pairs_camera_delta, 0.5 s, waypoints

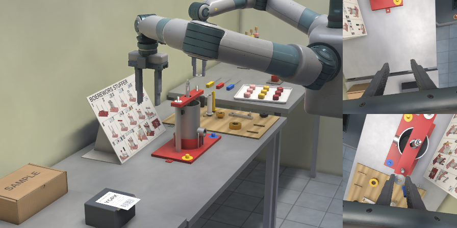R 117 -172 2346, 1 94 33, -98 -6 19, 27. L -77 -47 1910, 0 95 33, 89 15 -43, 57. Camera 884, 0 -95 -32

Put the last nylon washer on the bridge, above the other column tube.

R: position x=-10 y=+28 z=-1 rotation rx=-0.2 ry=-0.1 rz=+0.2 grip=-27 | L: position x=+0 y=+0 z=+1
